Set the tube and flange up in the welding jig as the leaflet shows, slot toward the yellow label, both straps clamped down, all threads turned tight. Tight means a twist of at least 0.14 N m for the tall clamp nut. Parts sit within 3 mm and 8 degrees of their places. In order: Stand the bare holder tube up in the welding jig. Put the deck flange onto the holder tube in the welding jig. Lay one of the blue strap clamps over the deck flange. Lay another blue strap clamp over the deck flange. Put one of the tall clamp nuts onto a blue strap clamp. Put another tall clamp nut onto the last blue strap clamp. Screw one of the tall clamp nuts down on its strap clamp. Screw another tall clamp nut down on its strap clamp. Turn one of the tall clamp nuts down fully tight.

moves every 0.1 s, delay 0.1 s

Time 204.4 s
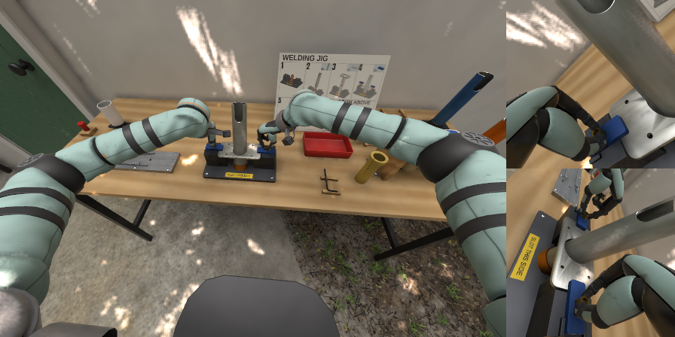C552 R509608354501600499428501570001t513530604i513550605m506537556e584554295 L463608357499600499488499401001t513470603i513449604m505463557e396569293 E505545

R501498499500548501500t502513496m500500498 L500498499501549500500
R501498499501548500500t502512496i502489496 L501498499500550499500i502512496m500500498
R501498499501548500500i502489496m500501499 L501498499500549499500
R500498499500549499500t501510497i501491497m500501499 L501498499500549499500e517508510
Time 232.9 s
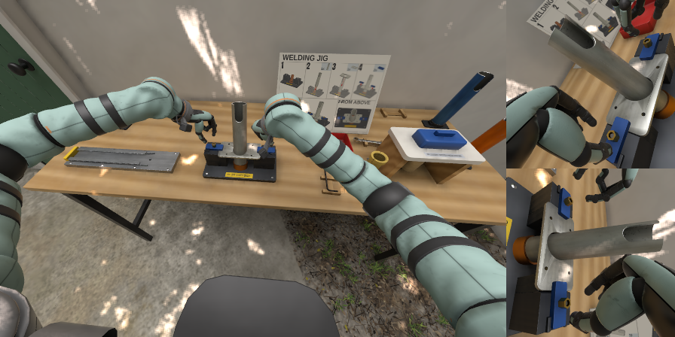C552 R508598351527594522436500577016t512520604i513559606m506536562e569586289 L461598356503600497441499419016t513481605i513441606m505463562e390552291 E505545

L501498499502500502500
hold
hold
R502498498 L500496498501500500500
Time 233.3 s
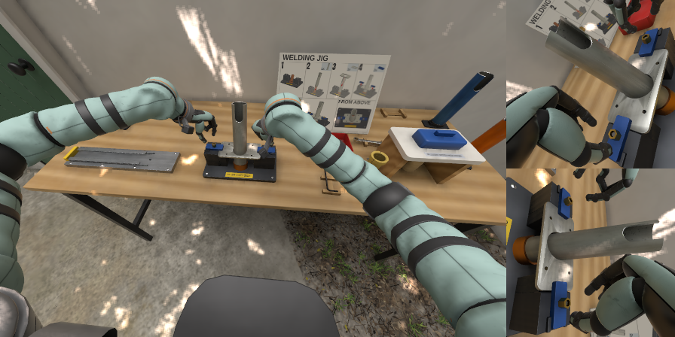C552 R508598351527594522436500577016t512520604i513559606m506536562e569586289 L461598356500600499441499419016t513481605i513441606m505463562e390551291 E505545

R511497498501499502500t500494500i500506500 L498490497505500500500t500505500i500495500
R521496497504498505500t500488500i500512500 L494482497511500499500t500511500i500489500
R532494495506498507500t500484500i500516500 L490474496517500498500t500516500i500484500
R541493494507498508500t500483500i500517500 L488469494521500498500t500518500i500483500
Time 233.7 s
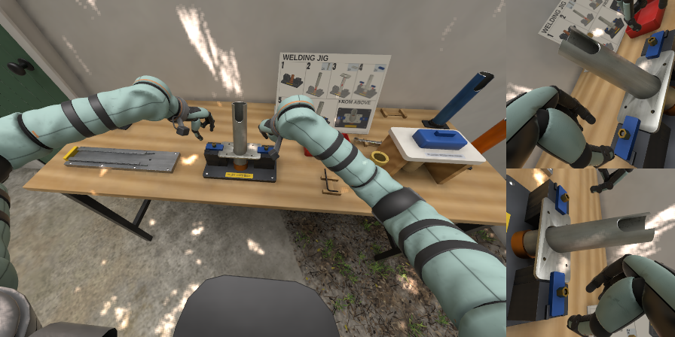C552 R514598350522594526435494575027t512513604i513567606m506536562e575587286 L459593356501599512441510420026t513487605i513434606m505463562e387550288 E505545

R548493494507498509500 L487468493521500498500
R552492495507499508500 L489471494519500498500
R554492495507499507500 L492479497514500498500
R553493495506499506500 L494487498509500499500
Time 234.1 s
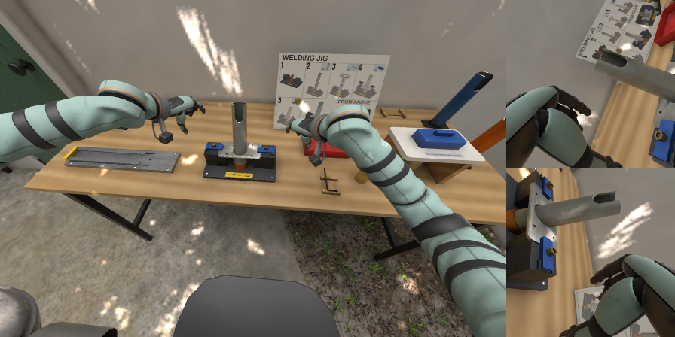C552 R538594348508592539435475572048t512498604i512581606m506536562e598592271 L453579355504591542442536427048t513502605i513420606m505463562e377547277 E505545

R552493496505499504500e532500469 L497493499505500500500
R549493496504499502500e527498471
R542493496503500501500e522495476
R535494496502500501500e516494481
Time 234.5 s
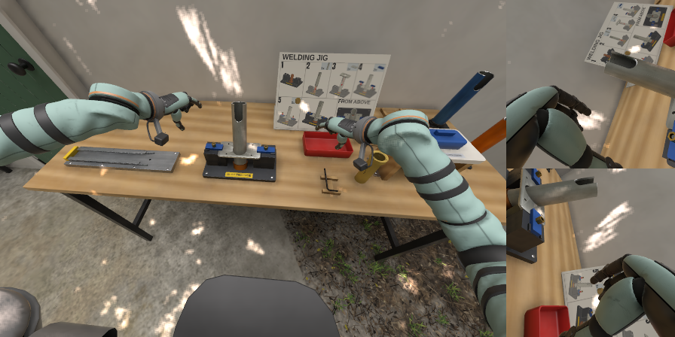C552 R556591347503590544435468569048t512498604i513581606m506536562e609591261 L452578355504589546442540429049t513503605i513419606m505463562e376547276 E505545

R525496497501500500500
R516497498
R507498499
hold
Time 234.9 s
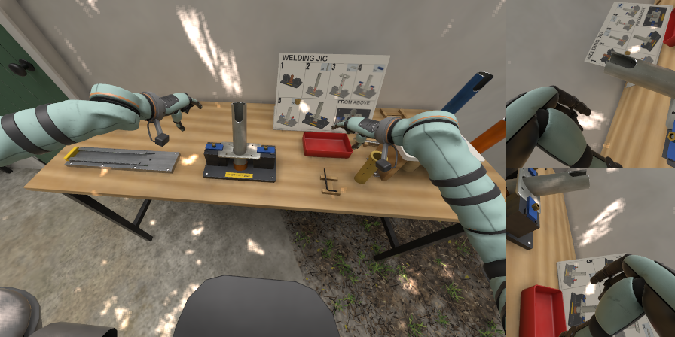C552 R566590346503589546435467568048t512498604i513581606m506536562e614589254 L452578356504589546442540429049t513503605i513419606m505463562e376547276 E505545

R500498499 L500498499
hold
R500498498501500500500
hold
R500499499
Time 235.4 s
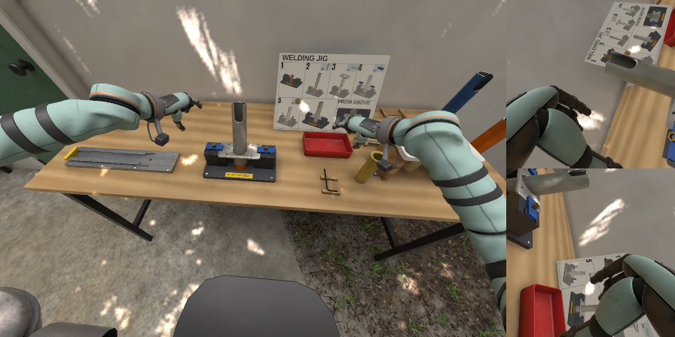C552 R566590346503589546435467568048t512498604i513581606m506536562e615589254 L452578355504589546442540429049t513503605i513419606m505463562e376547276 E505545

hold
hold
hold
hold
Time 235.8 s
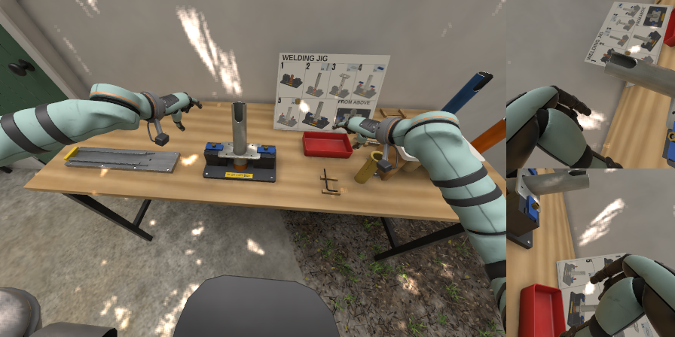C552 R567590346503589546435467568048t512498604i513581606m506536562e615589254 L452578355504589546442540429049t513503605i513419606m505463562e376547276 E505545

hold
hold
hold
hold
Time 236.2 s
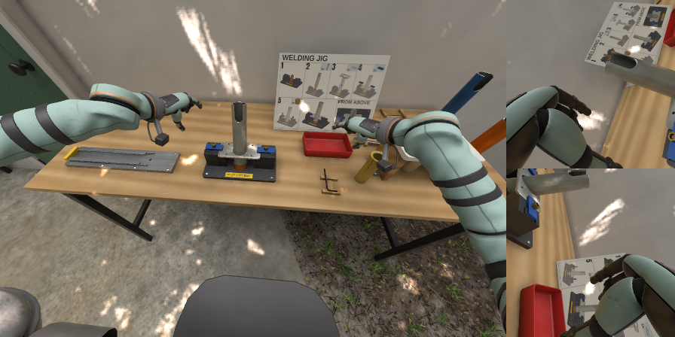C552 R566590346503589546435467568048t512498604i513581606m506536562e615589254 L452578355504589546442540429049t513503605i513419606m505463562e376547276 E505545

done
